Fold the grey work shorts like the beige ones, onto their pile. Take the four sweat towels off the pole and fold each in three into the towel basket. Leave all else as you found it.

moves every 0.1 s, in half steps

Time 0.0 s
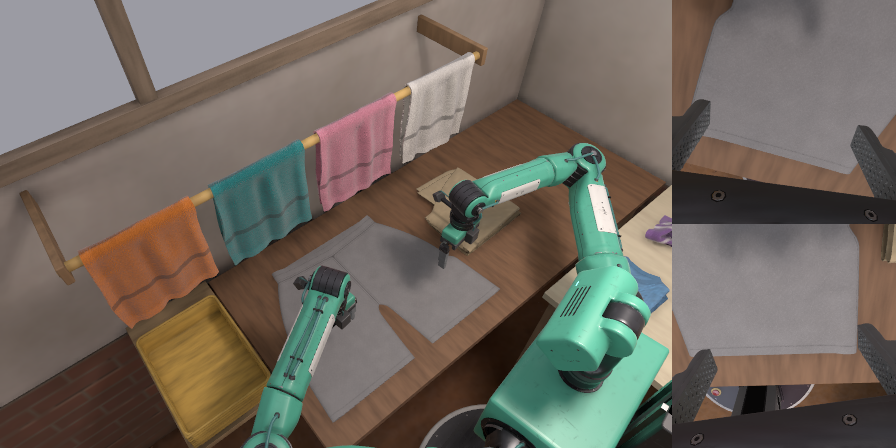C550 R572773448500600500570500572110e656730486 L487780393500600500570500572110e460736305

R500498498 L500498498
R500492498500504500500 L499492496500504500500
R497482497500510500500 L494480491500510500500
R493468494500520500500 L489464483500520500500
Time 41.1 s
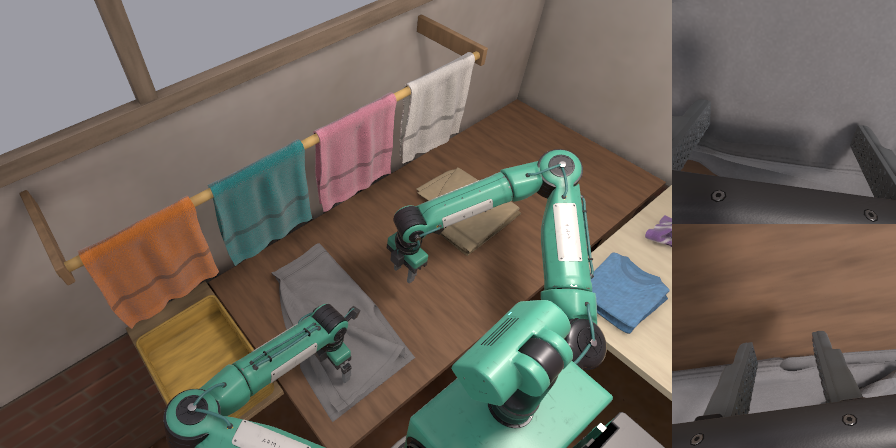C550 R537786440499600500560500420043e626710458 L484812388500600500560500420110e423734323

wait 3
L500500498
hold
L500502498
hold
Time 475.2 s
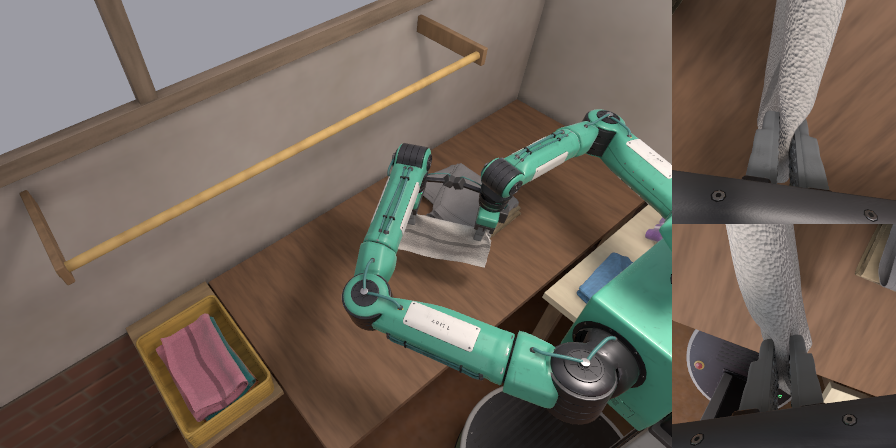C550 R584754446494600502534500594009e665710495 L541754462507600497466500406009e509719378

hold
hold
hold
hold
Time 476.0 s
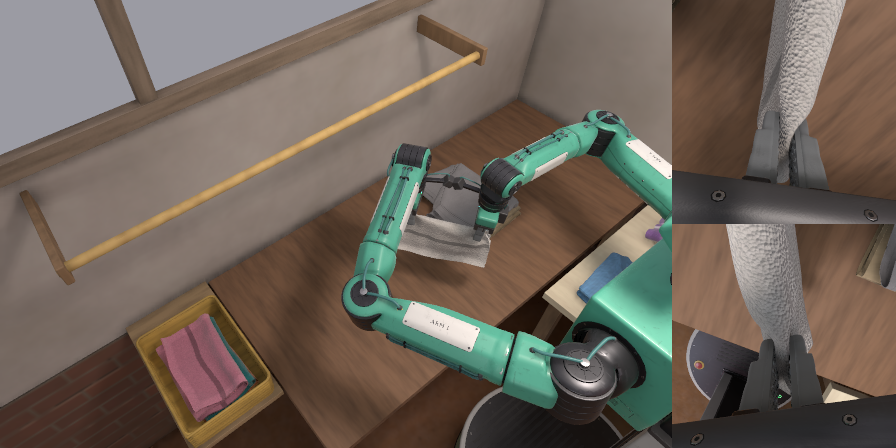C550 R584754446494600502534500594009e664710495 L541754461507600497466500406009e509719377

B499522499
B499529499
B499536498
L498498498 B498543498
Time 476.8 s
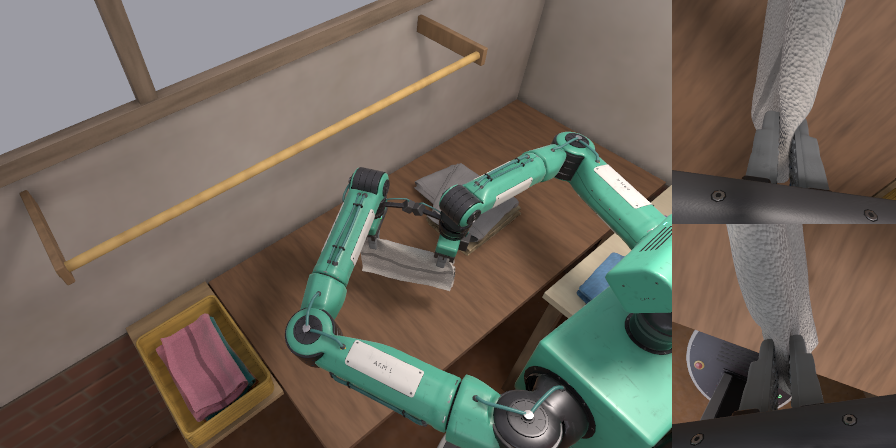C550 R555754424494600502535500594009e638710474 L512754440507600497465500406009e481719358

B498567497
B497571497
B497573497
B497573497
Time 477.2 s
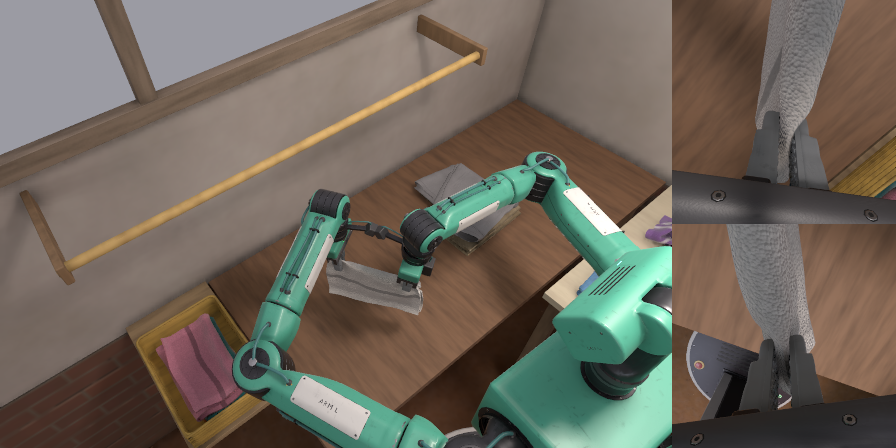C550 R531754407494600502535500593009e616710456 L488754423507600497464500407009e458719342

B498574497
B498572497
B498571497
B497569497
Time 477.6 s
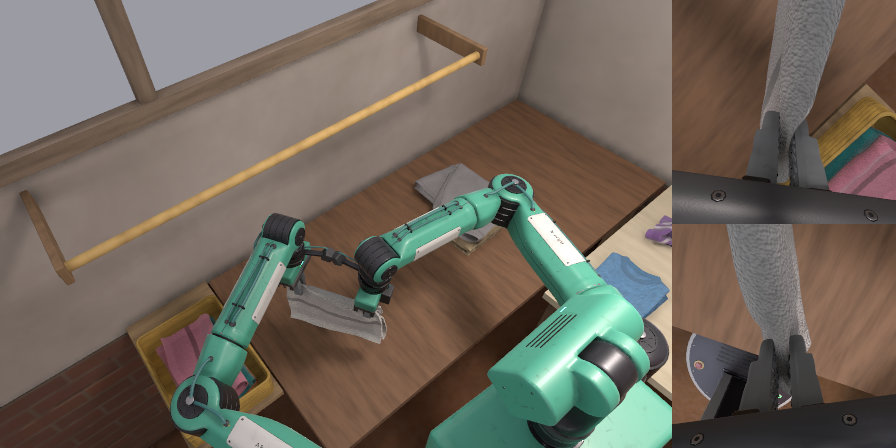C550 R507754389494600502536500593009e592710438 L464754406507600497463500407009e433719325

B497565497
B498561497
B498557497
B498551497
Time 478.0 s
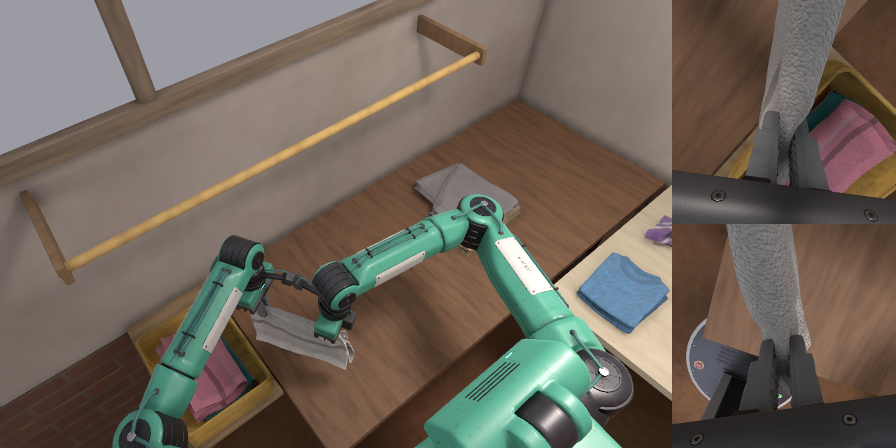C550 R487754375494600503537500593009e572710422 L444754392507600497463500407009e412719311

B498546498
B499538499
B499532499
B499525499
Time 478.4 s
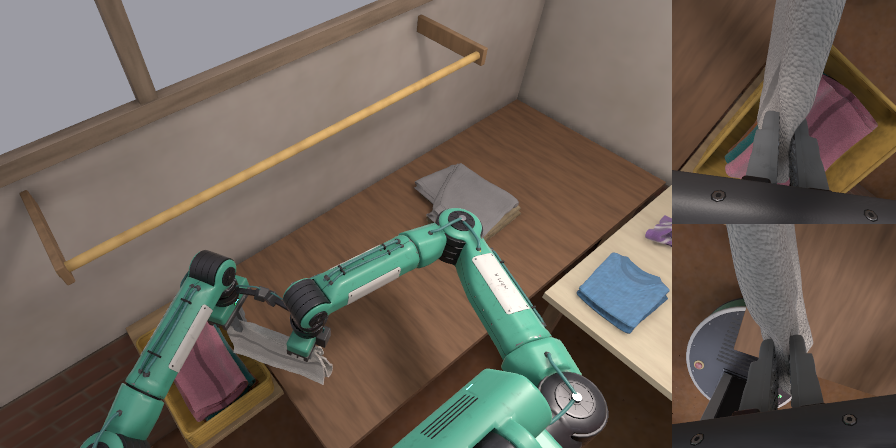C550 R474754366494600503538500593009e559710412 L432754384507600497462500407009e398719302

B499517499
B500509499
B501505499
B502511497
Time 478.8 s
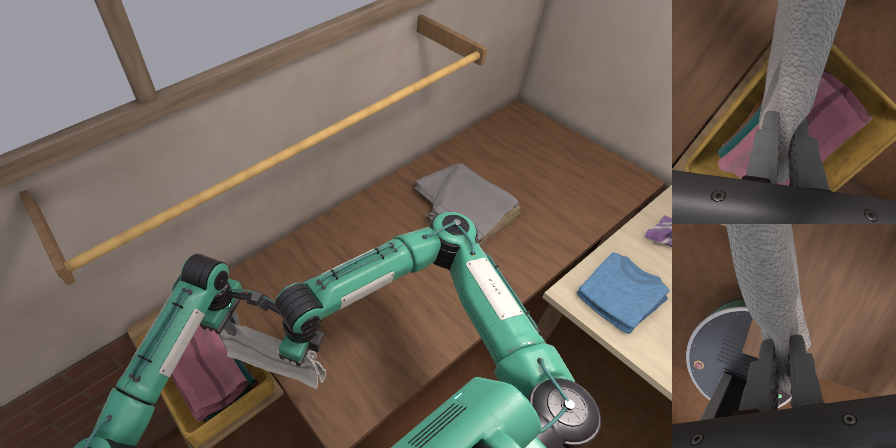C550 R472754365494600503538500593009e555710410 L429754382507600497462500408009e394719300

B505522494
B508535491
B510546488
B511554486
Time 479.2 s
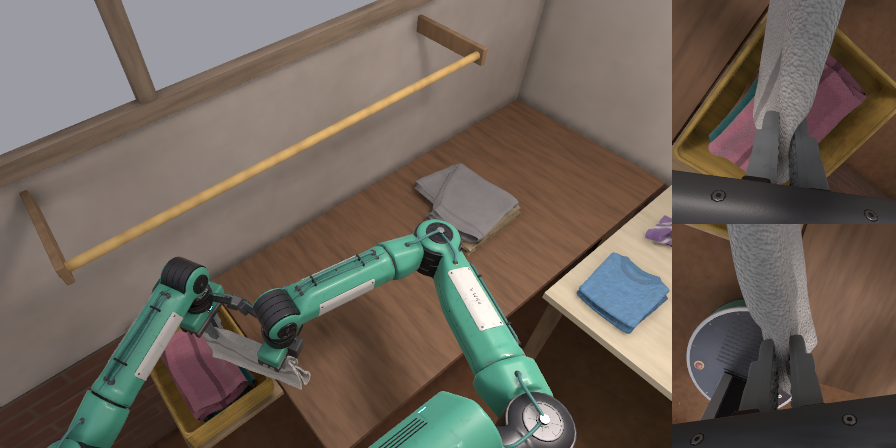C550 R459754361494600503541500591009e545710404 L417754380507600497459500409009e381719298

B513559484
B514563483
B514564483
B514563484
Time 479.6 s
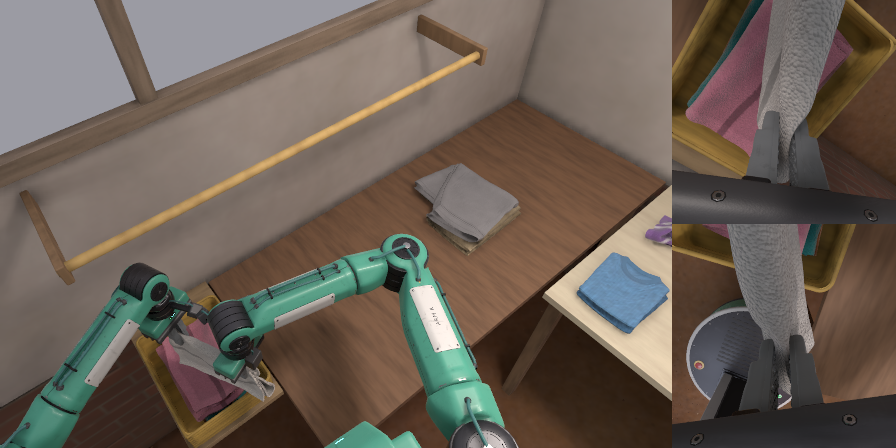C550 R438754356494600503545500589009e527710395 L397754377507600496455500411009e358719297

B513558485
B512552486
B509542489
B507532492
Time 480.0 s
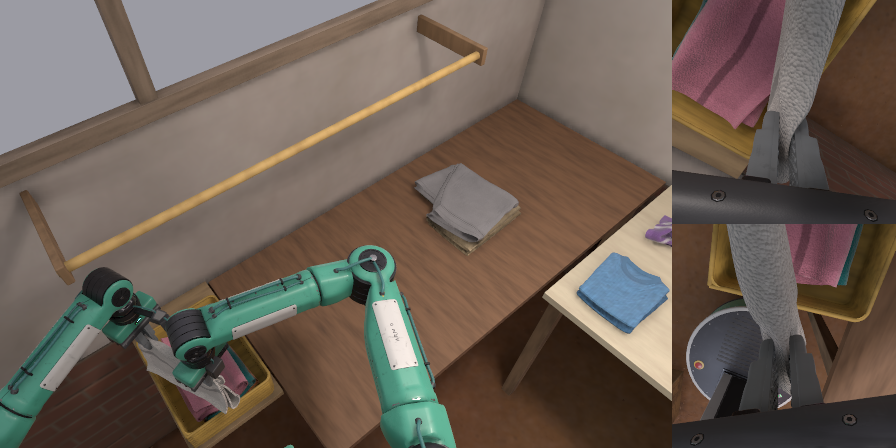C550 R421754352495600503548500588009e511710388 L381754375507600496451500413009e338719297

B504520495
hold
hold
hold
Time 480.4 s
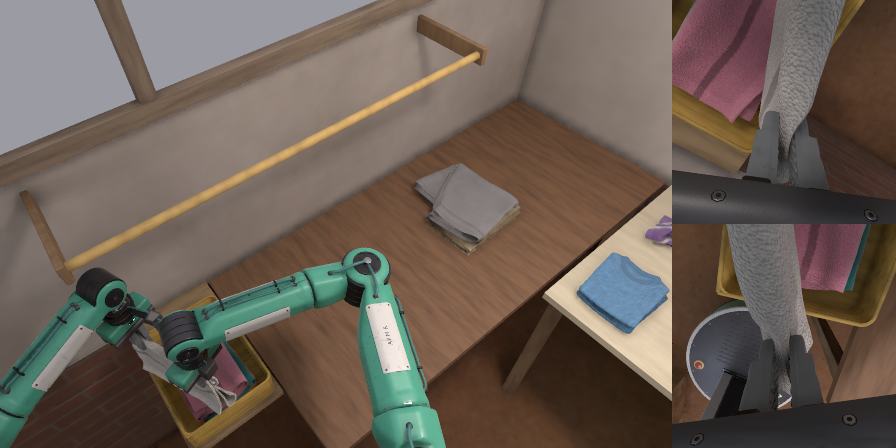C550 R419754352494600503549500587009e507710386 L380753375506600496451500413009e334719297

hold
hold
L500498498
R502498498
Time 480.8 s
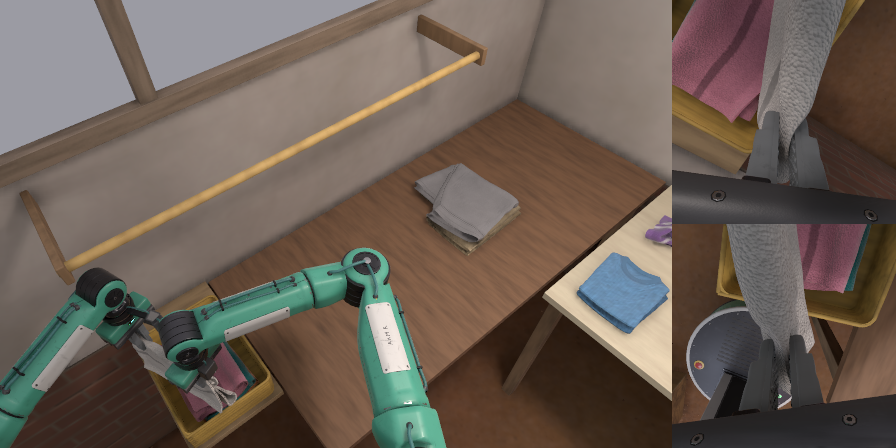C550 R419754352495600503549500587009e507710386 L379754375507600496451500413009e334719297

hold
hold
L500498498
hold
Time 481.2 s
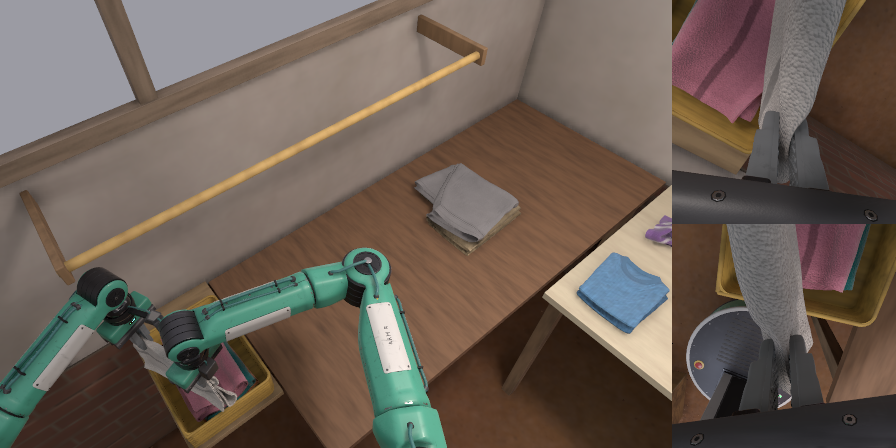C550 R419754352495600503549500587009e507710386 L379753375507600496451500413009e334719297

hold
hold
hold
hold
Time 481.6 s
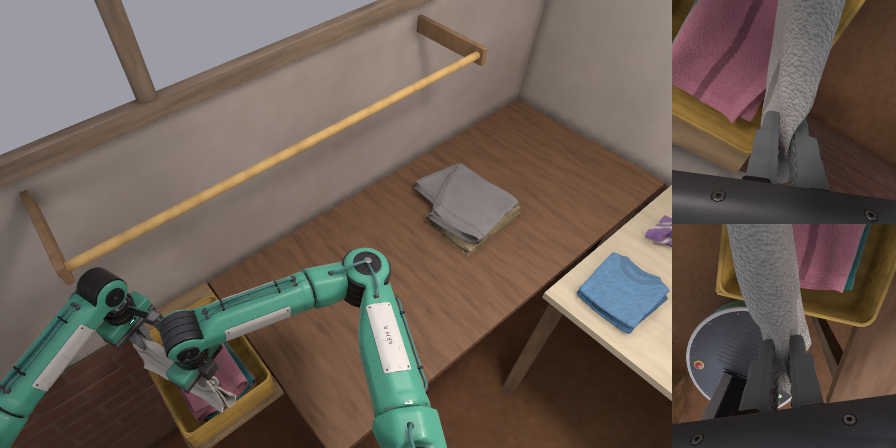C550 R419754352495600503549500587009e507710386 L379754375507600496451500413009e334719297

R502498498
hold
hold
hold
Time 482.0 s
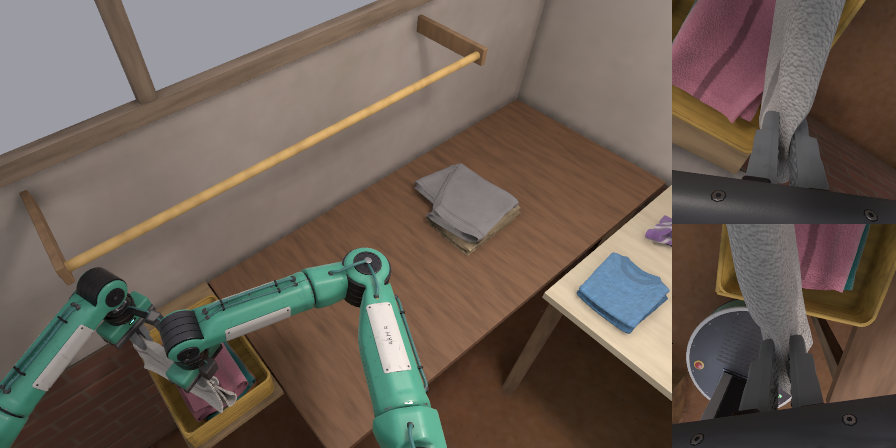C550 R419754352495600503549500587009e507710386 L379754375507600496451500413009e334719297

hold
hold
hold
hold
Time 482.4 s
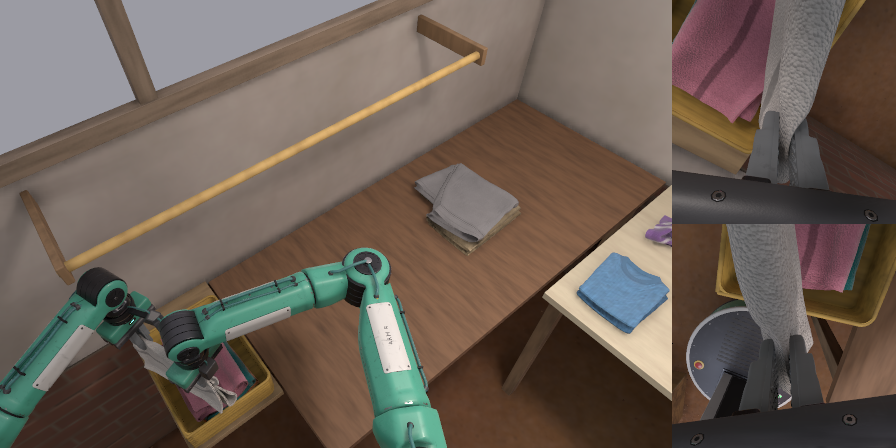C550 R419754352495600503549500587009e507710386 L379754375507600496451500413009e334719297

hold
R500498500500502500500 L502498500
R491498502500506500500 L498498510500506500500
R479498504500510500500 L493498521500510500500
R466500507500516500500 L487498532500516500500
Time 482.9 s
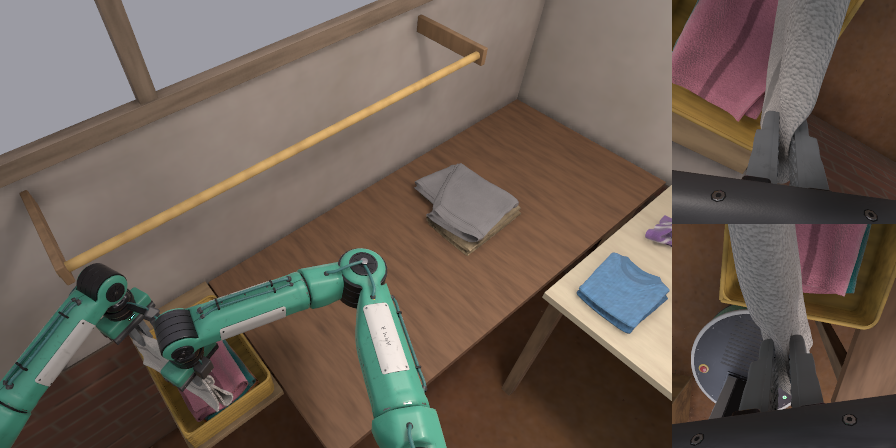C550 R416754353495600503553500585009e505709386 L378754378507600495447500415009e335718298

R457500509500520500500 L483500539502520500500
R457500511502522500500 L483500541502520502500
R459502510502522502500 L486500538502520502500
R464502507500522502500 L487502532502520500500
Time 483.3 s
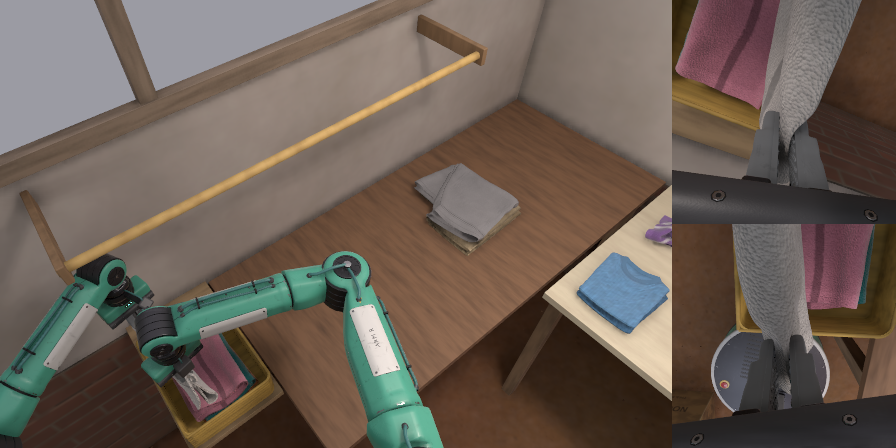C550 R406754355495600504565500576009e497709384 L374754387506600495435500424008e339717303

R467504503500522502500 L488504528502522500500
R473504502502522500500 L487504522502522500500
R478506499502520500500 L490504516502520500500
R484506497500518500500 L494506509502518500500
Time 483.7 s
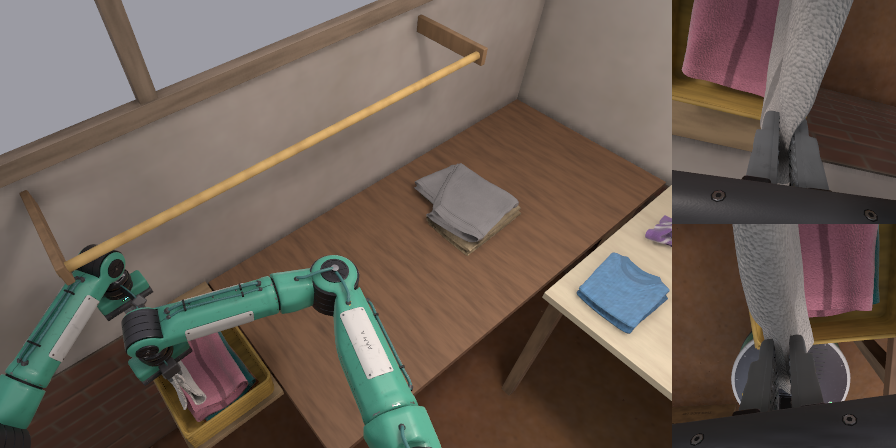C550 R400756356496600506575499566009e491710382 L371756391505600495424501434008e342717306

R487510493500514500500 L497508503500514500500
R491518492500510500500 L497518497
R491526492 L493528492
R493534492 L492536490
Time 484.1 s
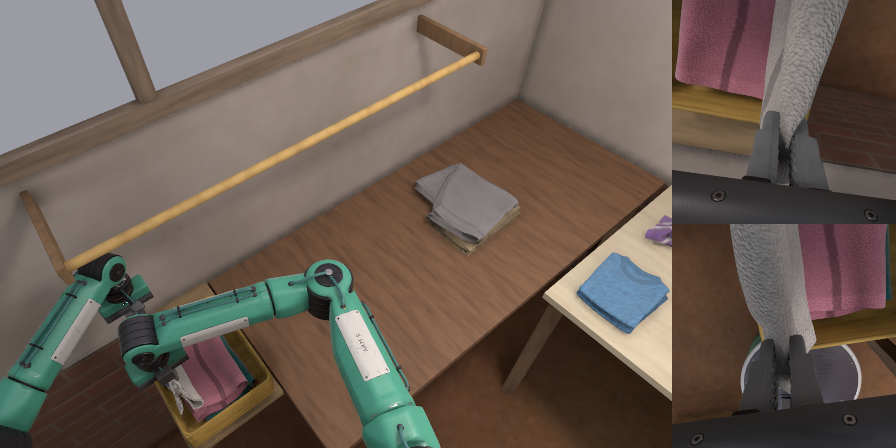C550 R398760355496600506579499562009e488712381 L370761391505600494422500438008e342719306

R496540491 L494538491
R499540494500500502500e500520500 L497538493e499516496
R502538498 L500536498500502502500e504512501
R509534504 L507532504e510512508
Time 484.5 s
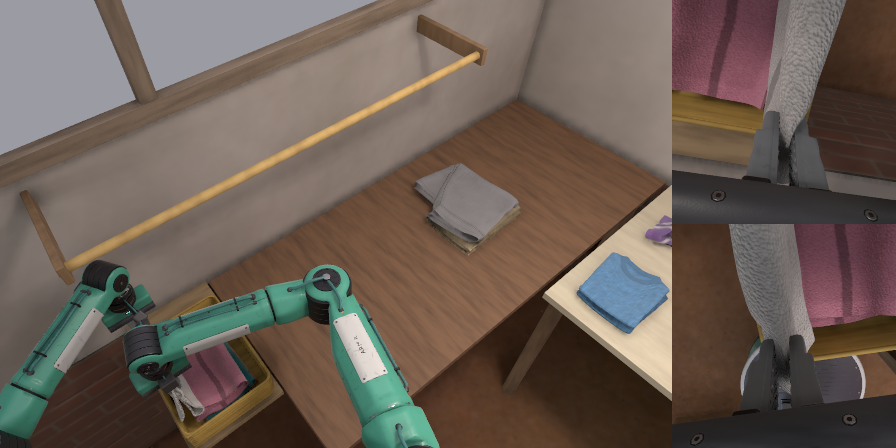C550 R397769354496600505578500562009e488716381 L369769390504600494421500438008e341722304

R515532507 L515532507
R518528512498502502500 L518530510500500502500
R520528512497502503500 L520528512499500504500
R522528513 L521526515
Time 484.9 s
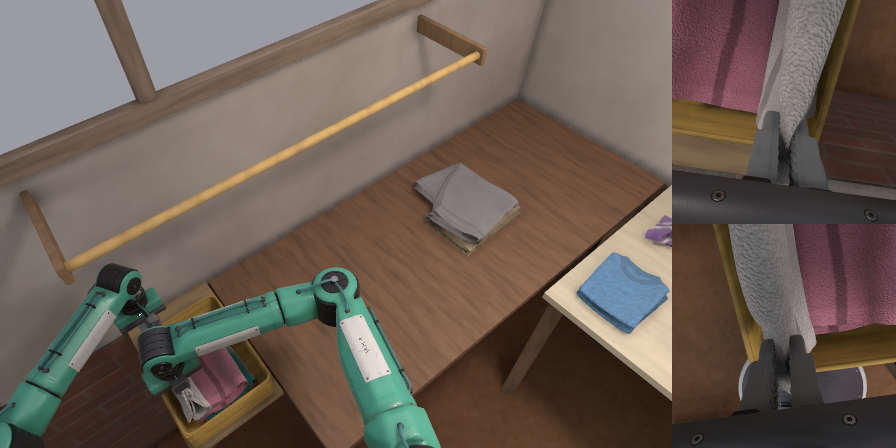C550 R401776357494600504579502562009e492721382 L373776393503600494422498438008e344725307

R522524513497500503500 L523524515497502503500
R521522515497500503500 L522522513497502503500
R523522515497502503500 L523522515497500503500
R525522518497502503500 L523520515499500506500
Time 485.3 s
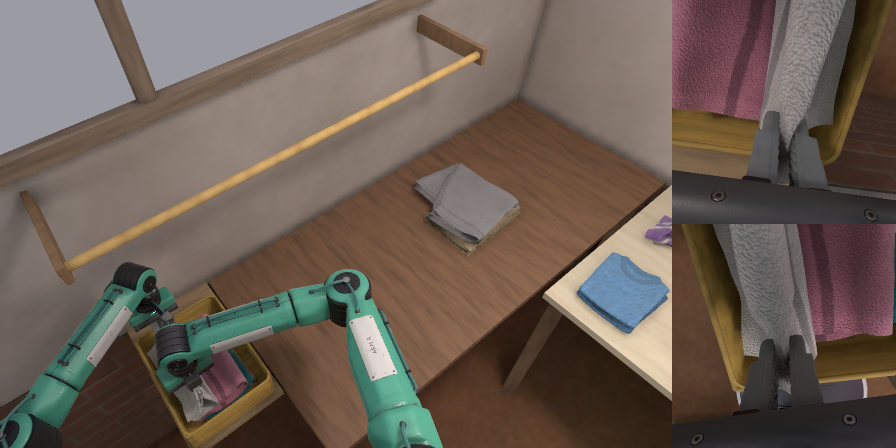C550 R405781360492600503579504562009e498724384 L377781396501600491422495438008e350727311

R525520518497502505500 L525520516499500506500
R525522516497500505500 L523520515497500505500
R523520515497500505500 L523520515
R523520515495502505500e532508505 L523518515497502505500
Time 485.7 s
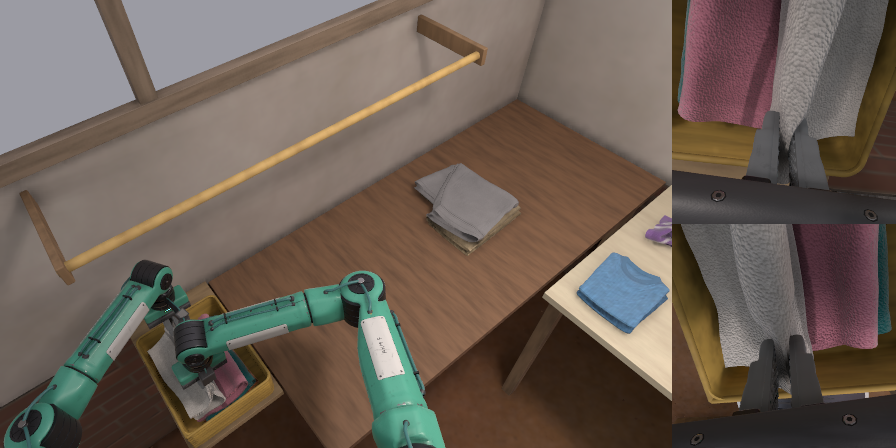C550 R410786364489599500578509562009e506728385 L382786400498599489422492438008e356728316

R523520515495502505500e534510503 L523520515497500505500
R523518515497500505500 L523518515497500505500
R523520515497500505500 L523518515497500505500
R523522515497500505500 L523520515497502505500
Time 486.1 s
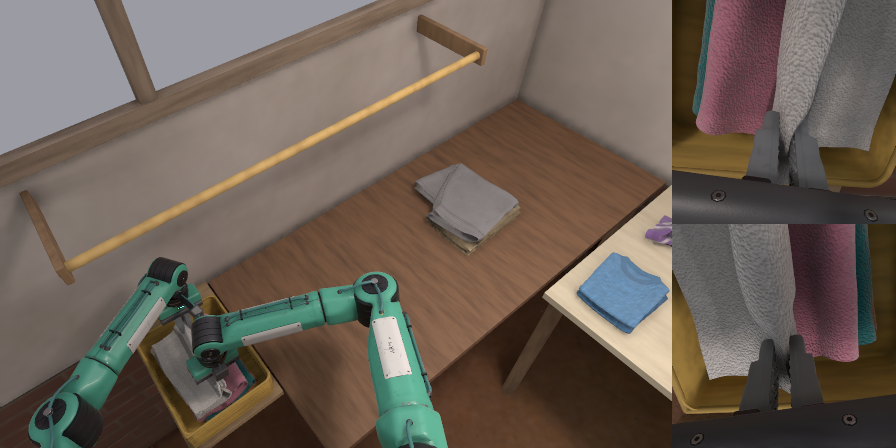C550 R415791368486599498578513561009e514730385 L387791404494599486422487439008e365729321

R521522515497500505500 L521522515497500505500
R521522515497500503500 L520524512497500505500
R519522514497500503500 L520522512
R516520512497502503500 L516518510499500504500
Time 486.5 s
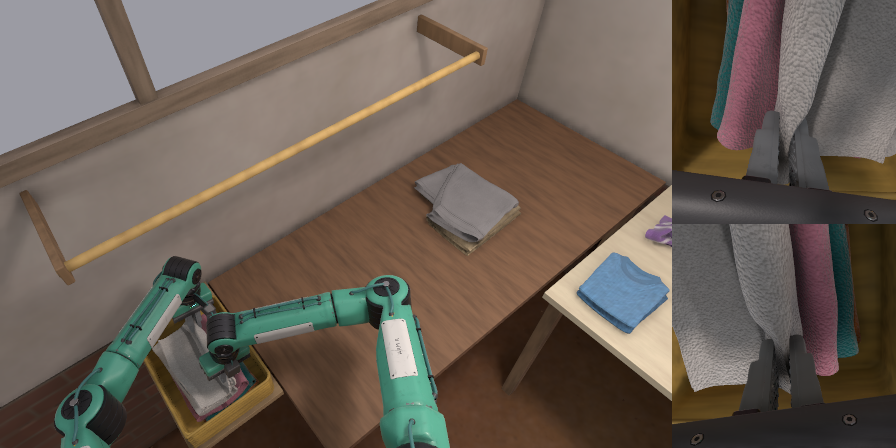C550 R419796371483598496578516561009e520733385 L391796407492598484422484439008e375731325

R511514506497500503500 L511512504
R506504501
R502500498 L500500498
hold
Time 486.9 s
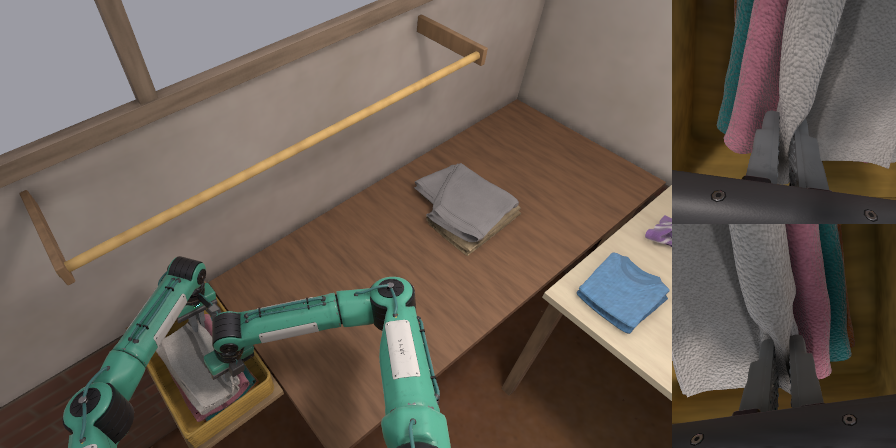C550 R420797372482598495577517561009e522735385 L392798408491598484423483439008e378731326

hold
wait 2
R499498496 L499496496
R497498495 L497496495
hold
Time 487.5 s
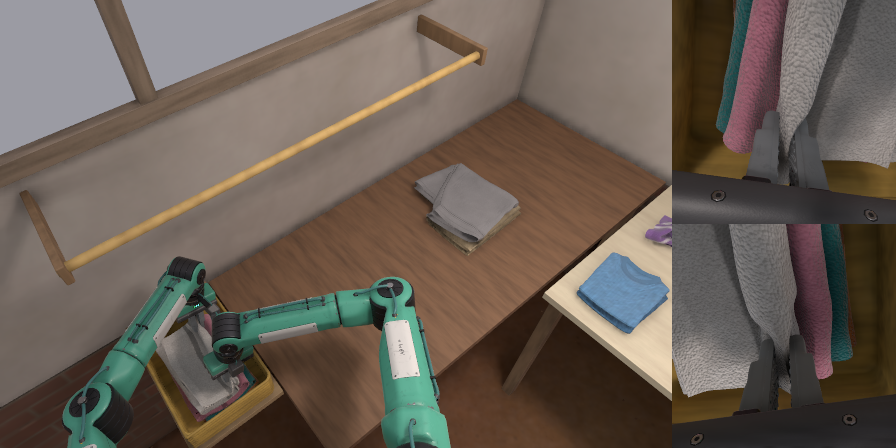C550 R420797372482598495577517561009e522735385 L392797408491598484423483439008e377731326

hold
hold
R502496498500500500521 L503496497498500500521
R502492498 L503492497
R502492498 L503490497
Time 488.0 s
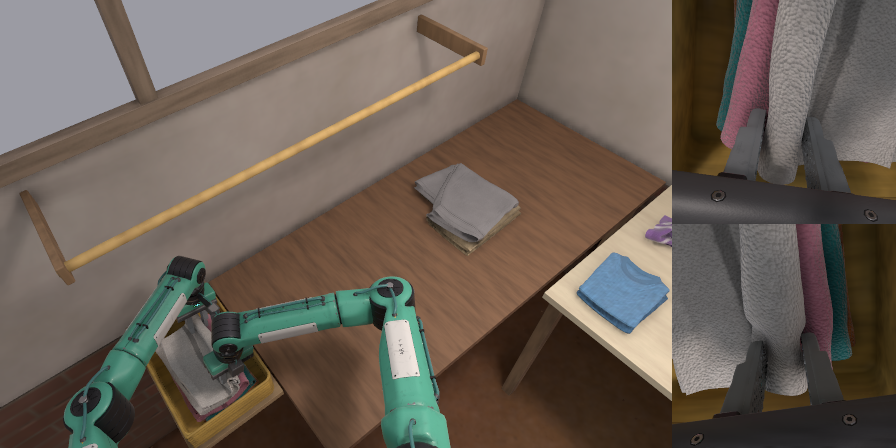C550 R420797372482598495577517561030e522734385 L392797408491598484423483439029e378731326

R502492498500502500540 L503492497500502502540
R502492498 L501492496500502500500
R500490498500500498500 L500492498500500498500
R500492498 L500492498503500497500
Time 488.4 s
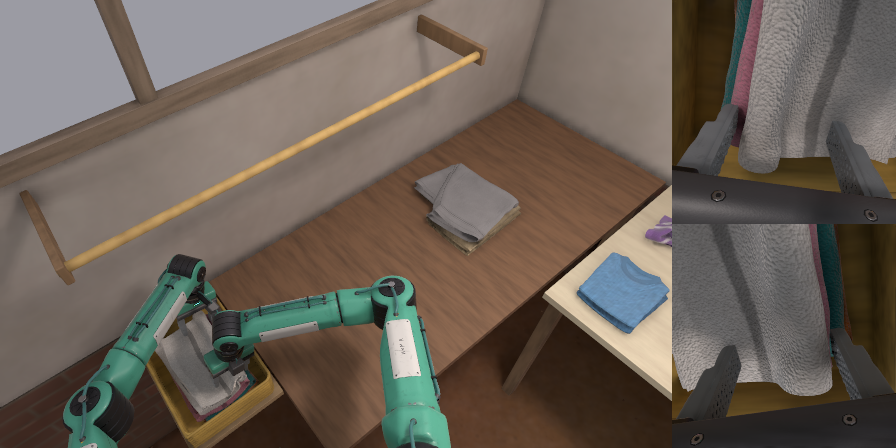C550 R421796372483598495578517561070e522734385 L392795408491598484422483439069e378731326

R500492500502500498500 L503492497
R502492500503500497500 L501492496502500498500
R500490498503500497500 L502490498503500497500
R499480496503500497500 L499480496503500495500
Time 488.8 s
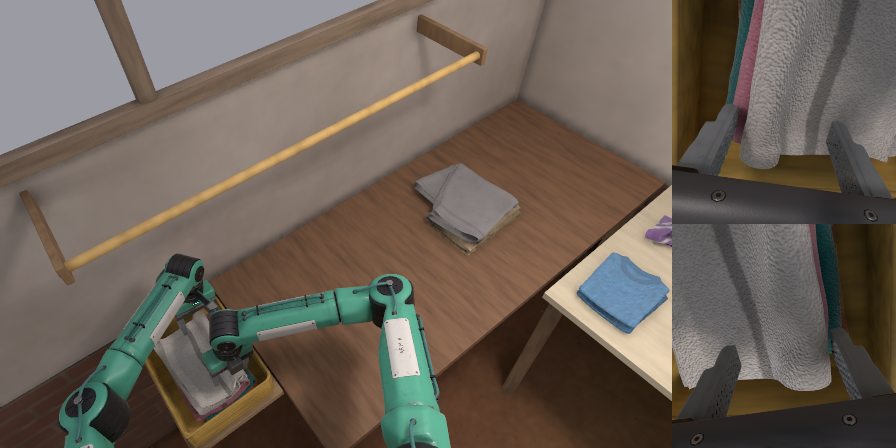C550 R421794372485599496578514561070e522732385 L393794408493599485422486439069e376730326

R497468495505500495500 L497468495503500495500
R497462495506500493500 L497462495505500495500
R497462495506500493500 L499462496506500493500e479482493
R497464495506500493500e481472504 L497462493506500493500
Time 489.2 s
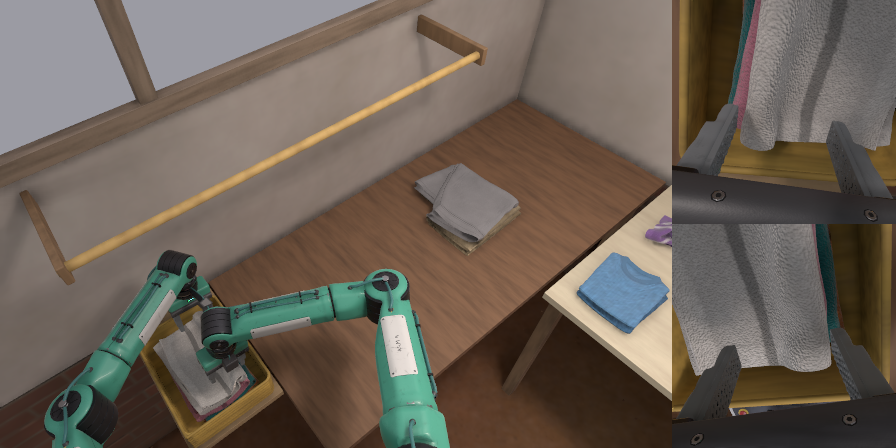C550 R421787372489599500579509561070e518728386 L393787408497599489421491439069e371728324

R497462495505498495530e481468504 L495460493503498495531
R498456491503498495500e485472503 L494454489503498495500
R497448487503496497500 L494448482503496497500
R496444483503496497500 L490446478503496497500
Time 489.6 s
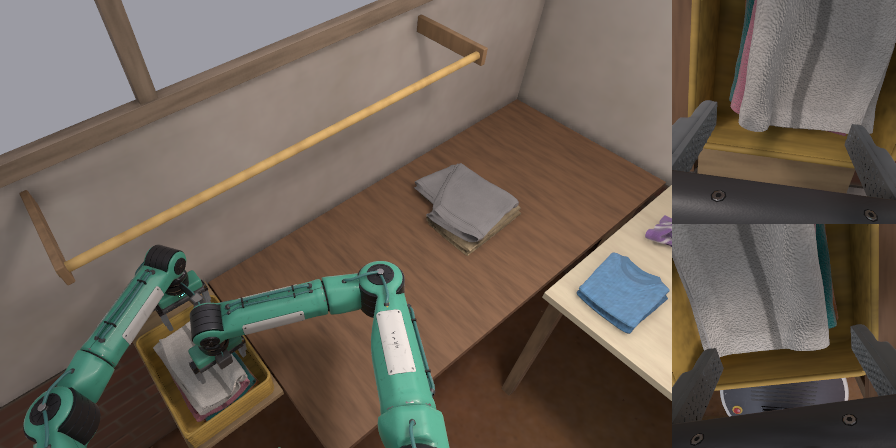C550 R420778371492600503578504563100e515722387 L391778406501600492422495437100e364724321

R496446483503496497500 L490446478503496497500
R496446483500496498500 L488446479500494498500
R497446483500494498500 L490446479500494498500
R497446483503494497500 L492446480503496497500
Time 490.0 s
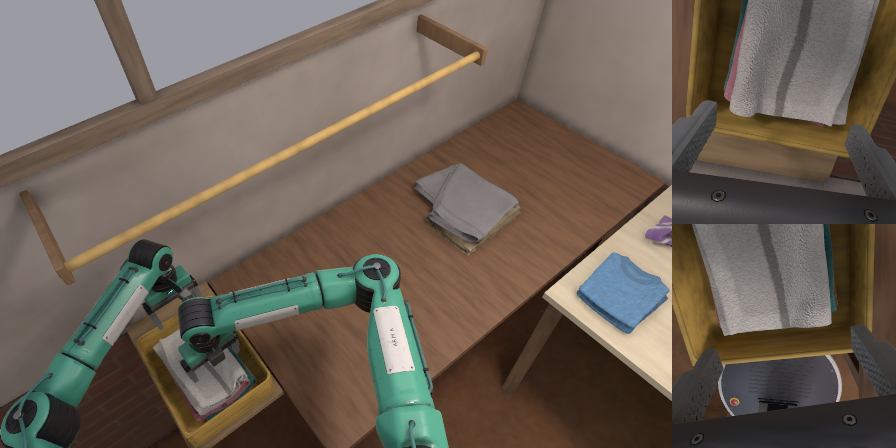C550 R419767367494600504575502566100e513716387 L389767402503600493425498434100e358720318

R495448485503496497500 L492450480503496497500
R496466489 L493466484
hold
hold
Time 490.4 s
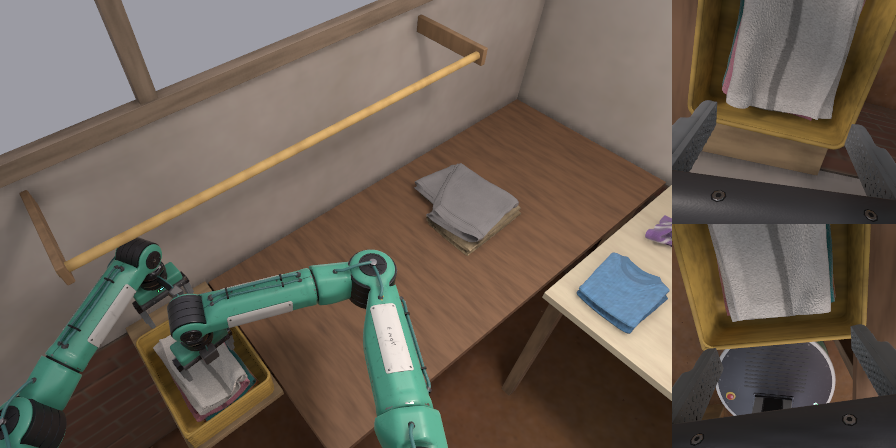C550 R418760365496600505574500567100e510712387 L388760399505600495426500433100e354718316

hold
L502498498
hold
R507496495502496500500 L502496490500496500500
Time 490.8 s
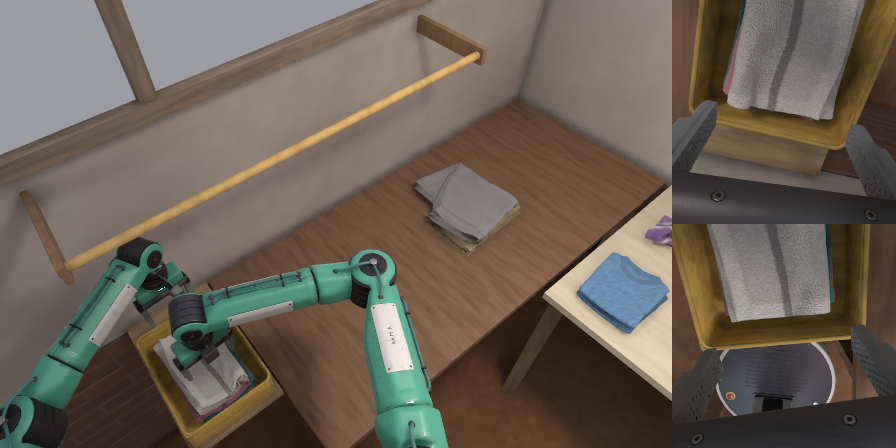C550 R418760366496600505574500567100e510712387 L388760399505600494426500433100e354718316

R516492491502488500500 L502492480500490498500
R528488485502480500504e520490502 L504486464500482498504
R538484477502474498500 L507482448502472498500
R544480475504468499503 L509480437502468498503e457506464
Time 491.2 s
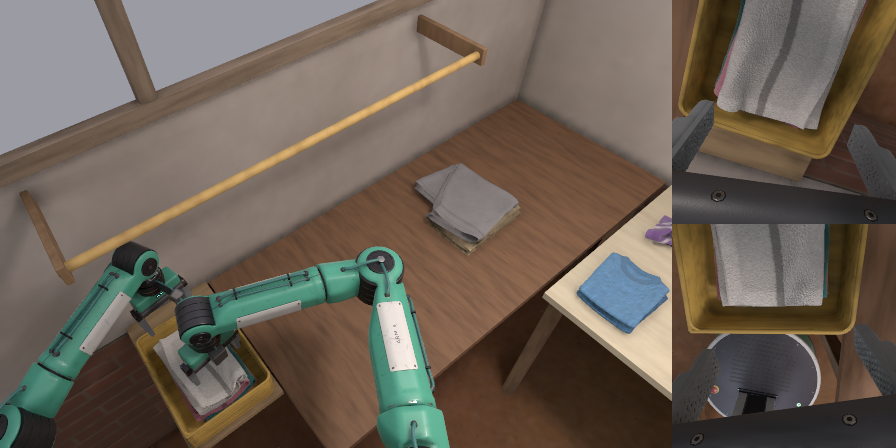C550 R424758363495600506565499576104e515710387 L389758393506600496435501424104e348720311

R546480475504466499500 L510482433501466496500e458504465
R549482474504466501503 L513482431501466496503
R549484474504466501500 L515484432501466496500
R548484476504466499500 L517486430503468497500
